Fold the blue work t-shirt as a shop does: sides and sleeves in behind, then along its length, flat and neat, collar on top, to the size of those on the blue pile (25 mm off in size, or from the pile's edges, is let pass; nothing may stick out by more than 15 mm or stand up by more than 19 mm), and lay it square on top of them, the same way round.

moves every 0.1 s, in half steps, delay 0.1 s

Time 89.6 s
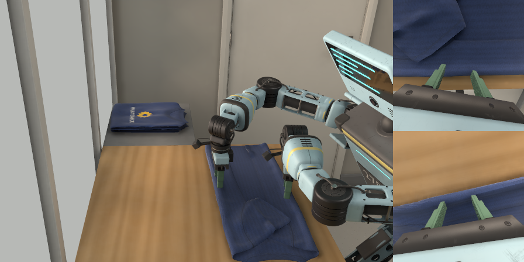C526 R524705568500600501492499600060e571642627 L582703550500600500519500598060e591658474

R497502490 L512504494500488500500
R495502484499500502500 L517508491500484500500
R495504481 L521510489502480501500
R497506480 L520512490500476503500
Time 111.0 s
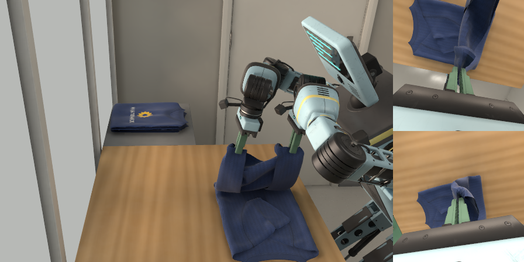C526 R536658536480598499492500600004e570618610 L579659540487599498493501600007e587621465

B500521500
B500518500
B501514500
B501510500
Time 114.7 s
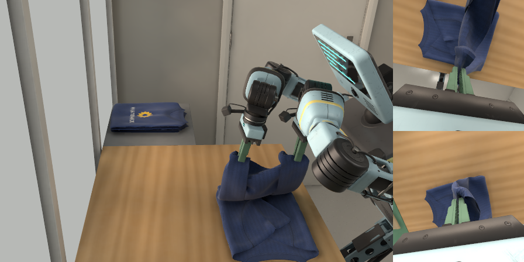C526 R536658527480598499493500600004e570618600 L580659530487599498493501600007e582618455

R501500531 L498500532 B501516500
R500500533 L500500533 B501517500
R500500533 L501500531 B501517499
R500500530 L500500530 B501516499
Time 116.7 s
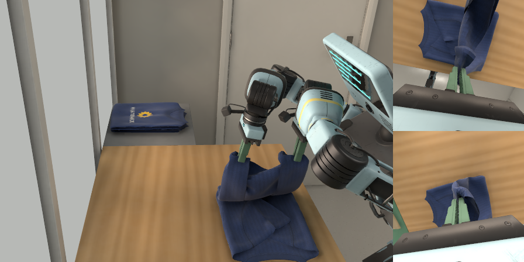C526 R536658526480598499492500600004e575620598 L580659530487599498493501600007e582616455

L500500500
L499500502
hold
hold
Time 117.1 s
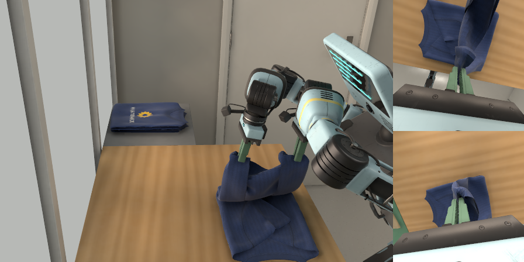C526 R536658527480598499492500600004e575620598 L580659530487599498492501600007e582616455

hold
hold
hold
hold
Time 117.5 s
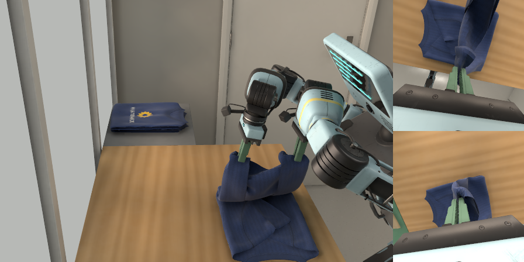C526 R536658527480598499492500600004e575620598 L580659530487599498492501600007e582616455

hold
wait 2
R496502495504500501500 L502502494503500500500
R491506488506500502500 L503506487508500499500
R487512480510500503500 L502510481511500499500
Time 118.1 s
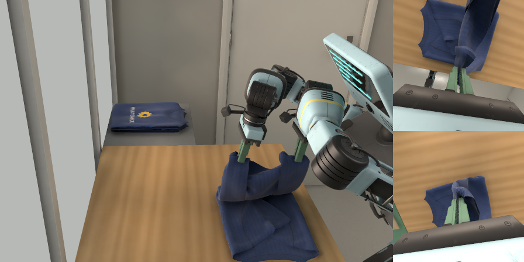C526 R536659526479598501492498600004e574620596 L580659529487599501492498600007e581617452

R485516476512500504500 L503514477512502497500
R485518473514500505500 L505518474514502498500
R485520473515500504500 L506520472517500498500
R485524473515502504500 L505522474515500497500
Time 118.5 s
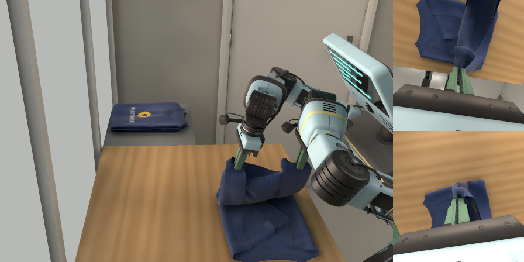C526 R532663520477597511492487599004e572620586 L581663523488599512493488599007e579621441

R485526473515502504500 L505524474515500497500
R485524473515500504500 L505524474514502498500
R487524475513498503500 L504524475514502498500
R488526476513500503500 L505526476512500497500
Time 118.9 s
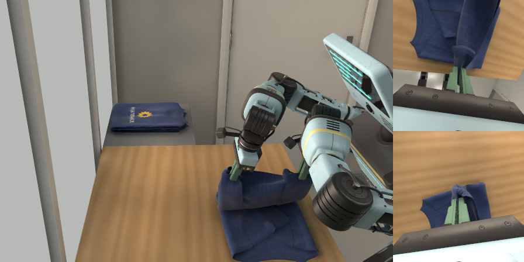C526 R529668514475594521493477597004e570621575 L582668518490597523494477597007e578629429

R488528476513500503500 L504526478512500497500
R488528476512500501500 L504528478512502497500
R490530477512500501500 L504530478512502497500
R490530477512500501500 L504530478511500499500
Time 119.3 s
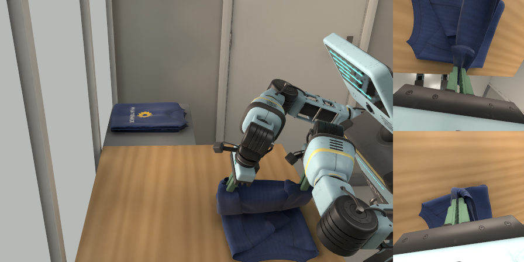C526 R527675509474592530494468594004e569624565 L583675513492594532494467594007e579637419

R489530479512500501500 L504530478511500499500
R490528480512500501500 L505530481511502499500e513528457
R493526482510498500500 L503528482510502497500
R495522486507498500500 L503522487507500498500
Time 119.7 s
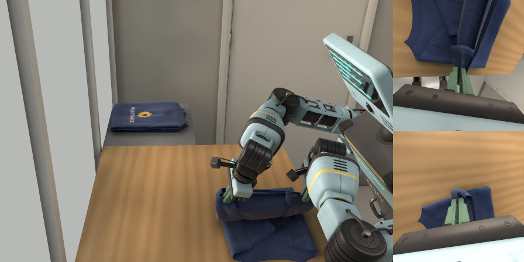C526 R525681504473589537494460591004e569628555 L584681508493592540494460591007e582643410

R494516491506500502500 L502516491506500499500
L501508496
R500502497
R500500500
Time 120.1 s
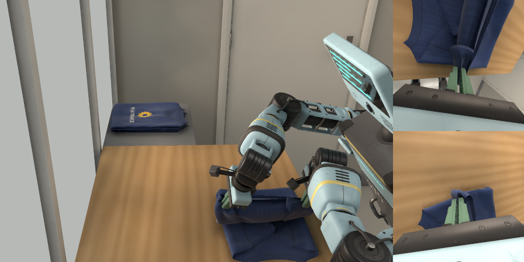C526 R524683503473588539494458590004e569629552 L584683507493590542494458590007e583646408

hold
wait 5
R501506498501500498500 L500504497
R504512495 L499510494503500500500
R507516490501500498500 L500518490507502498500
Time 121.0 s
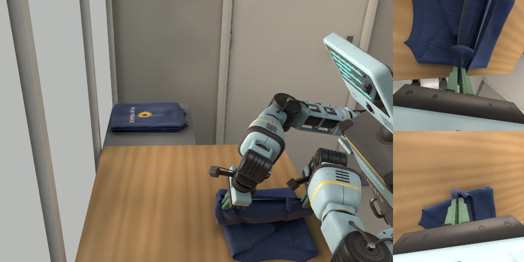C526 R525684502473588540494457590004e569630552 L584684507493590543494457590007e583647407

R509520489 L501522488508502499500
R510524487504502498500 L500524487508502499500
R511526489 L499526489510500497500
R513528490502500497500 L497528488510500497500
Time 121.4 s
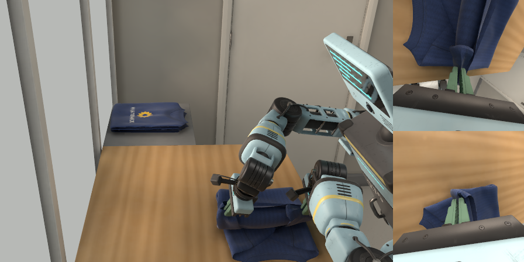C526 R527689500475587541494456590004e569633548 L584689504495587549494451587007e587653400

R513528490502500497500 L500526487508502499500
R513526490502502497500 L499526489508502499500
R514526491 L497528488508500499500
R516526492501500498500 L497526490507500500500
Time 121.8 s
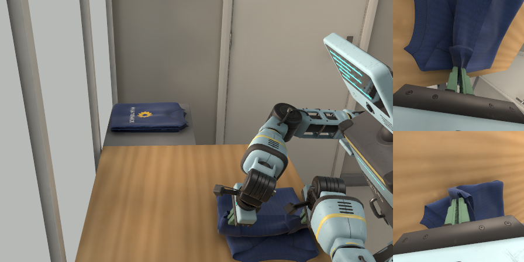C526 R530695498477587543494455589004e569636546 L584695501496584554494445584006e592660395

R517526491502500497500 L497526490507500500500
R516526492502502497500 L497526490506500499500
R518526493 L496526492506500499500
R518524493501502498500 L498524493507500500500
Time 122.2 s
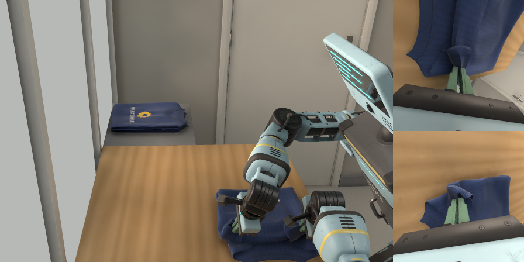C526 R534701496479587544494454589004e570640544 L583701499496581558494442581006e596665391

R516520495 L499522494
R512516497501500498500 L496516495504500501500
R508512499501500498500 L497510498
R506508499 L498506499
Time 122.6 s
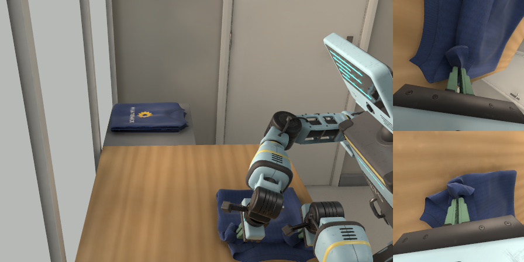C526 R536705495480587545494454588004e570642543 L582705498496579561495439579006e599668389

R503502500
hold
hold
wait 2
R501500498497500500516 L500500497500500500513
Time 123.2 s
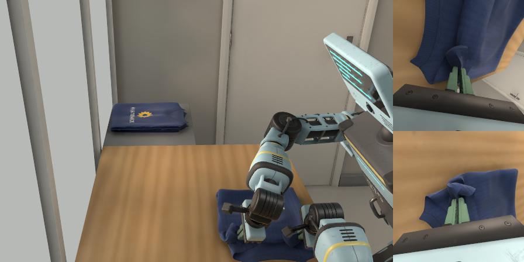C526 R537705495480587545494453588004e570642543 L582705498496579561495439579006e599668389

R501498496497500500524 L501498496500500500522
R500498497497500500500 L501498496
R499500494496500499500 L499498494
R500498490490500500500 L500498490493500500500e496484499
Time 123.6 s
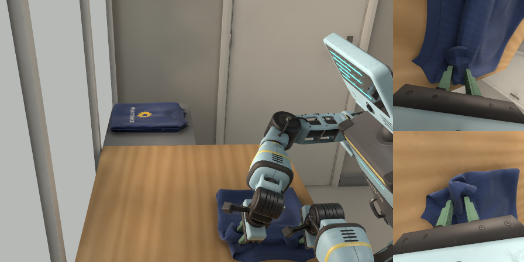C526 R537705494480588542494456590028e569642544 L582705497496579561495439579028e599668388

R501498483483500499500 L499496484484500501500
R501496478478500499500 L501496478480500500500
R503494472478500499500 L502496474480500497500
R501492476478500499500 L503494477481500498500
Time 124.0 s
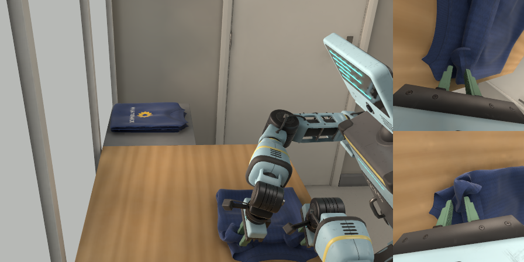C526 R537704490481594529493470595028e568641547 L583704493497586550494450586028e597663389

R502492481478500499500 L501492483480500500500
R500490490484500498500 L500490493480500500500
R498486499487500497500 L498486499480500500500
R500480503490500497500 L499480502480500500500
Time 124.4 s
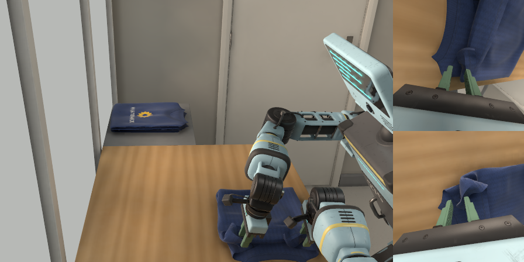C526 R537702487482597516493482598028e567641552 L583702490497593537494463593028e592657393

R501476506490500497500e496482525 L501476506481500498500
R500472507490500497500 L501472508481500498500
R499468512490502497500 L500466510480500500500e472454544
R497464513490500497500 L500464513480500500500
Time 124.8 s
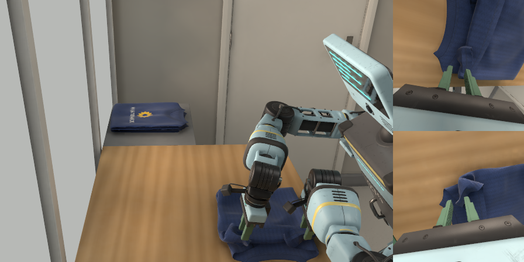C526 R537695489484598509493490599028e566637558 L583695492498597523494477597028e586649402

R499464514492500497500 L502466514481500498500
R500478510496500499500 L500478510488500499500
L500492503
hold
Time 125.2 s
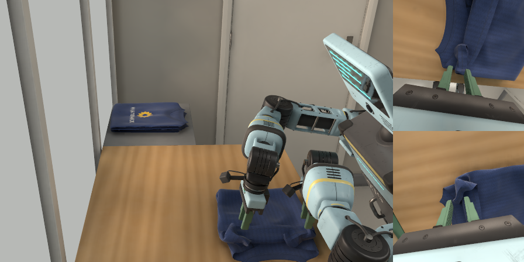C526 R537690491485599505493494600028e566635563 L583690494499599514493486599028e582643409

hold
R501502508497500498500 L498502509498500499497
R501502521495500496495 L497502520493500500495
R502502534492500497500 L496502532488500499500
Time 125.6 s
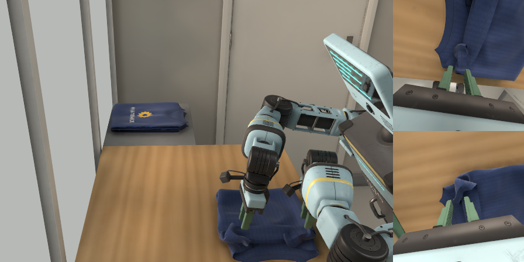C526 R537691493487599503493496600023e566636566 L583691496499599511493489599023e581643413

R504504541490500497496 L495502539486500499496
R505506546488502496500 L494504544483500499500
R505506549486500495495 L496506545482500501494
R505508549485500493500 L496508545480500500500
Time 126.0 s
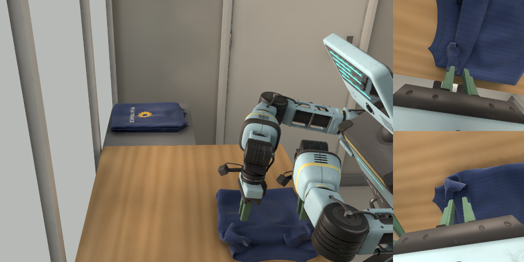C526 R538692503489599494493505600014e566638580 L582692505500600499493501600013e576640429

R505510546484500495500 L494510544477500497500
R503516545484500495500 L494516541478500499500
R504522544483500492500 L495522539482500501500
R503530535483500492500 L496528532483500499500e502502570
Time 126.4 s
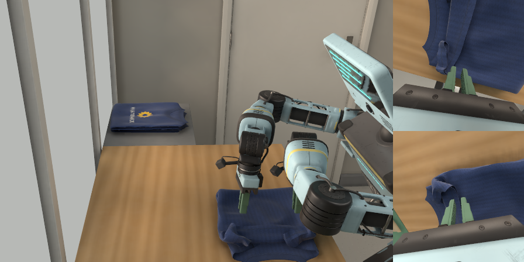C526 R539695513494598481494518598014e568644596 L581695514501598482493518598013e574639447

R502538527484498495500 L496536525483500499500e503508555
R502542514490498497500 L499540512490500500500e501514531
R502544504 L500542503
R501536498 L500534497
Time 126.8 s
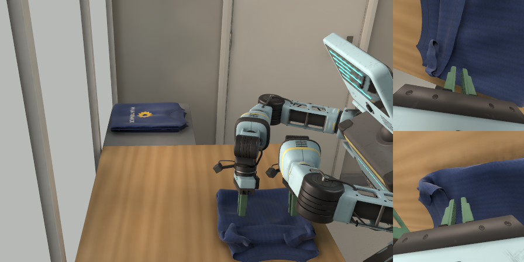C526 R539704517497596474493526596014e570650602 L580704518502597474493526596013e575642455

R500526497 L500526497
R500514500 L500514500
hold
R500500500
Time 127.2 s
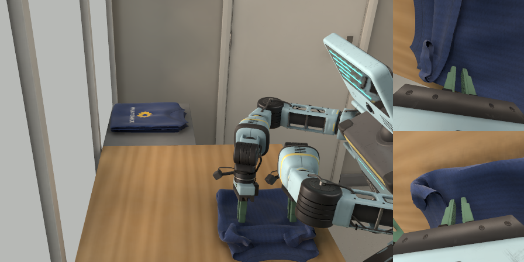C526 R539708516497596474493526596014e570652602 L580707517502597475493526596013e574644455

hold
hold
R500502500506500499500 L500500500506500499500
R500502497512502501500 L501502498510500500500
R499504492517502501500 L502502494517500501500
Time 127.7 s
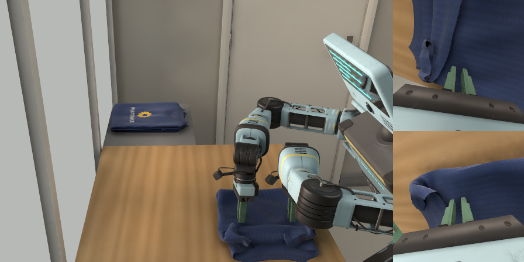C526 R539708516496597478494522597014e569651600 L580707517502598478493522597013e574645452

R499504489522500501500 L501502488522500501500
R499502484523500503497 L502504484523500503500
R499502479523500503509 L503504480522500501500
R498502473516500502500 L504500475516500499500
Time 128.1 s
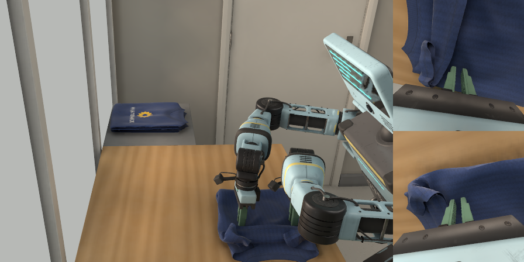C526 R539709513495600494494505600013e566648589 L581708514500600495493505600013e574647440

R499500469 L503500472
R499500469502500501500 L503500472
R497500470500500503500 L505500474500500500500
R499500469 L503500472
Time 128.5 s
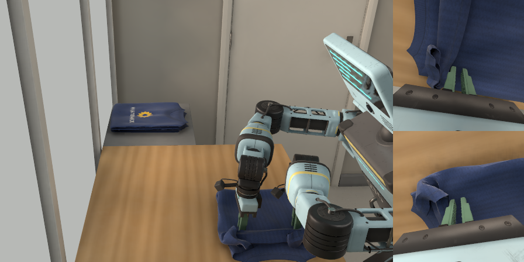C526 R538709506494600498494502600013e565648581 L582708508500600498493502600013e575648432

R499500469502500501500 L503500472503500500500
R499500469502500501500e498492466 L505500471e506494469
R500500467 L505500471
R500498467500500503500 L503500472500500500497
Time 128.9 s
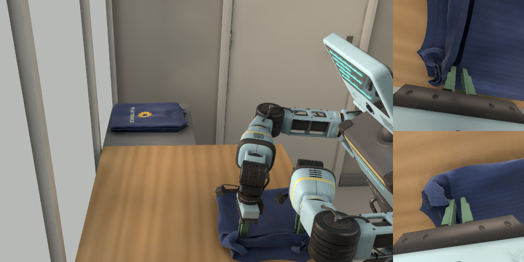C526 R538709499493600499494501600013e564647573 L583708501500600499493501600013e576647425

R500500470 L505500471
R500500470502500501500 L503500470502500501500
R502500468502500501500 L503500470503500500500
R502500468503500502500 L503500470503500500500
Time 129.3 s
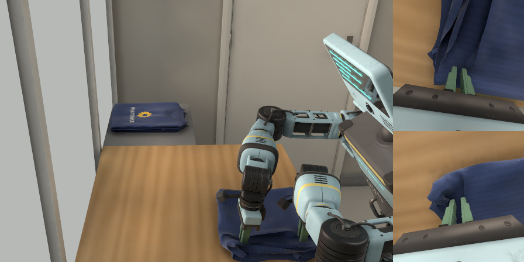C526 R539709492492600500494500600013e564647566 L584708495500600501493499600010e579647417

R500500467 L503500470
R500500467502500501500 L503502470503500500503
R502500468502500501500 L503502470
R503500470 L502500468
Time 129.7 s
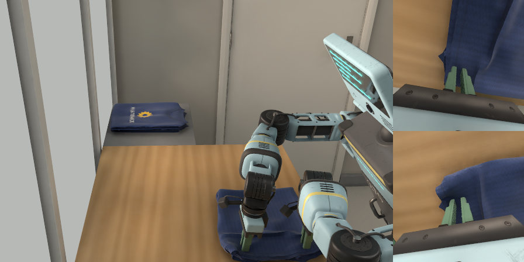C526 R539709485491600501494498600013e565647558 L584708488500600503493497600013e582648409

R502500471504500501500 L502500468503500500497
R500500470 L503500470
R502498468503498502500 L503500470503500500500
R501492476 L501492476
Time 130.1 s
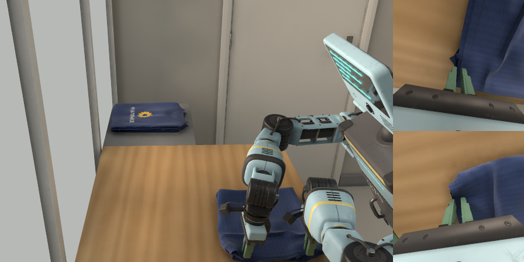C526 R539708478490599504494495600013e567647550 L585708481500600505493495600010e586649401

R501482483502500501500 L500482480502500501500e515484477
R500474487 L500474487
R500470490 L500472493500500500503
R501470496 L501472496
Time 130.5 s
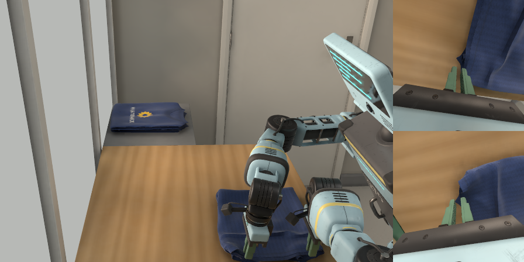C526 R540703475489599505494495600013e568645546 L585703478500600505493495600014e589646398

R498472499 L500474497
R500478500 L500480500
R500484500 L500484500
hold
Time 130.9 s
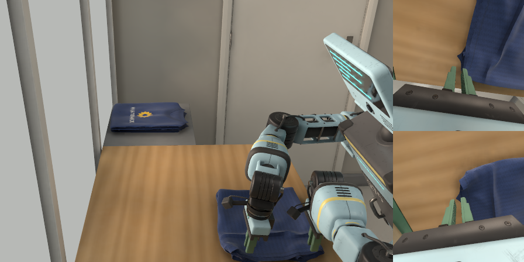C526 R540698475489599505494495600013e569642546 L585698478500600505493495600013e589643397

hold
hold
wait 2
B500498500
B500494500
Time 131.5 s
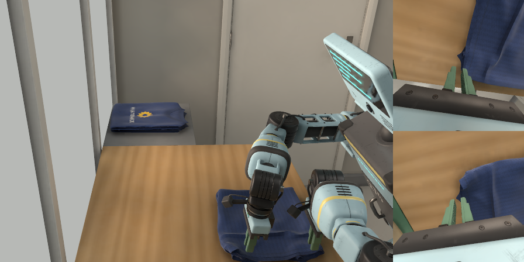C526 R540698475489599505494495600013e569642546 L585698478500600505493495600013e589643398

B500489500
B499483500
B499477500
B499472499
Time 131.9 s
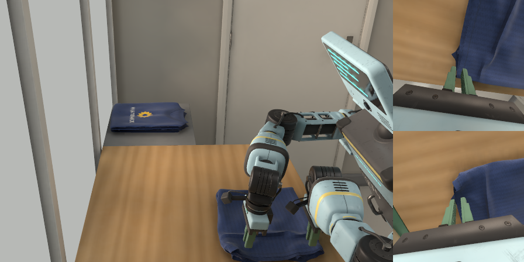C526 R539698482489599505494494600013e568642553 L585698485500600506493494600013e589643405

B499468499
B499466500
B499466500
B499466500
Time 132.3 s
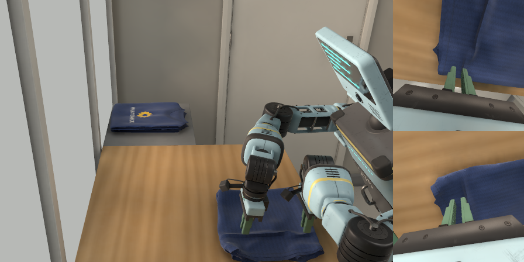C526 R539698497489599505494495600013e568642568 L584698500500600505493495600013e588643419

B499467500
B499469500
B499472499
B499477499
